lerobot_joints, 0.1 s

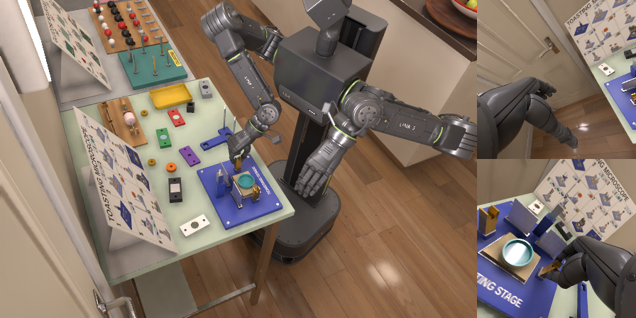R joints 129 4 -124 121 82 -71 134, 423 -3 69, -1 -2 -100, 93 -36 0, 5, tips 12 27 104, 13 52 105, 6 38 52, -8 36 47, -18 35 43. L joints 150 64 -118 111 98 -79 42, 471 281 296, 0 0 -100, -100 4 0, 81, tips 13 10 103, 18 -89 104, 3 -90 105, -11 -90 102, -24 -88 86. Torso joints 609. Base. Camera 1048 530 1046, -49 -42 -76, -70 71 6
{"right_j1.pos": 129.4, "right_j2.pos": 3.7, "right_j3.pos": -123.9, "right_j4.pos": 121.1, "right_j5.pos": 82.1, "right_j6.pos": -70.7, "right_j7.pos": 133.7, "right_grip.pos": 6, "right_thumb_x.pos": 12.3, "right_thumb_y.pos": 27.2, "right_thumb_z.pos": 103.9, "right_index_x.pos": 13.1, "right_index_y.pos": 51.8, "right_index_z.pos": 105.1, "right_middle_x.pos": 5.8, "right_middle_y.pos": 37.9, "right_middle_z.pos": 52.4, "right_ring_x.pos": -8.2, "right_ring_y.pos": 35.6, "right_ring_z.pos": 47.1, "right_little_x.pos": -18.4, "right_little_y.pos": 34.9, "right_little_z.pos": 42.9, "left_j1.pos": 150.0, "left_j2.pos": 64.0, "left_j3.pos": -118.4, "left_j4.pos": 111.3, "left_j5.pos": 97.5, "left_j6.pos": -78.6, "left_j7.pos": 42.2, "left_grip.pos": 100, "left_thumb_x.pos": 12.6, "left_thumb_y.pos": 10.3, "left_thumb_z.pos": 103.3, "left_index_x.pos": 17.7, "left_index_y.pos": -89.0, "left_index_z.pos": 104.3, "left_middle_x.pos": 3.3, "left_middle_y.pos": -89.5, "left_middle_z.pos": 105.2, "left_ring_x.pos": -10.5, "left_ring_y.pos": -90.1, "left_ring_z.pos": 102.1, "left_little_x.pos": -23.7, "left_little_y.pos": -87.9, "left_little_z.pos": 85.7, "t1.pos": 608.8, "forward.pos": 0.0, "left.pos": 0.0, "turn_left.pos": 0.0}

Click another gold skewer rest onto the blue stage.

{"right_j1.pos": 129.6, "right_j2.pos": 3.9, "right_j3.pos": -123.6, "right_j4.pos": 121.0, "right_j5.pos": 82.3, "right_j6.pos": -70.8, "right_j7.pos": 133.4, "right_grip.pos": 7, "right_thumb_x.pos": 12.3, "right_thumb_y.pos": 27.3, "right_thumb_z.pos": 103.4, "right_index_x.pos": 13.2, "right_index_y.pos": 53.1, "right_index_z.pos": 105.0, "right_middle_x.pos": 5.8, "right_middle_y.pos": 38.0, "right_middle_z.pos": 52.4, "right_ring_x.pos": -8.3, "right_ring_y.pos": 34.9, "right_ring_z.pos": 47.6, "right_little_x.pos": -18.1, "right_little_y.pos": 34.9, "right_little_z.pos": 42.8, "left_j1.pos": 150.0, "left_j2.pos": 64.0, "left_j3.pos": -118.5, "left_j4.pos": 111.4, "left_j5.pos": 97.5, "left_j6.pos": -78.6, "left_j7.pos": 42.3, "left_grip.pos": 100, "left_thumb_x.pos": 12.6, "left_thumb_y.pos": 10.3, "left_thumb_z.pos": 103.3, "left_index_x.pos": 17.7, "left_index_y.pos": -89.0, "left_index_z.pos": 104.3, "left_middle_x.pos": 3.3, "left_middle_y.pos": -89.5, "left_middle_z.pos": 105.2, "left_ring_x.pos": -10.5, "left_ring_y.pos": -90.1, "left_ring_z.pos": 102.1, "left_little_x.pos": -23.7, "left_little_y.pos": -87.9, "left_little_z.pos": 85.7, "t1.pos": 609.1, "forward.pos": 0.1, "left.pos": -0.1, "turn_left.pos": 0.0}
